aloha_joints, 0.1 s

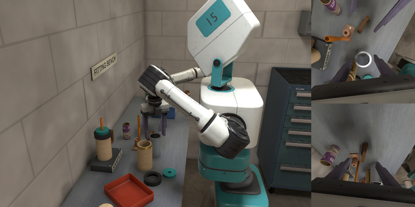R joints 111 86 -119 118 -66 58 128, 393 -265 88, 15 55 -82, -96 27 0, 94. L joints 122 -14 -113 85 -53 66 24, 348 -129 121, 0 0 -100, -87 -50 0, 78. Torso joints 354. Base. Camera 161 956 748, 15 -91 -39, -99 -16 -1
[2.133, -0.242, -1.966, 1.486, -0.922, 1.158, 0.427, 0.61, 1.936, 1.496, -2.074, 2.064, -1.145, 1.013, 2.240, 0.74, 0.354, 0.000, 0.000, 0.000]

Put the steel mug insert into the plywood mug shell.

[2.133, -0.243, -1.967, 1.486, -0.923, 1.157, 0.428, 0.30, 1.936, 1.496, -2.074, 2.064, -1.145, 1.013, 2.240, 0.74, 0.354, 0.000, 0.000, 0.000]
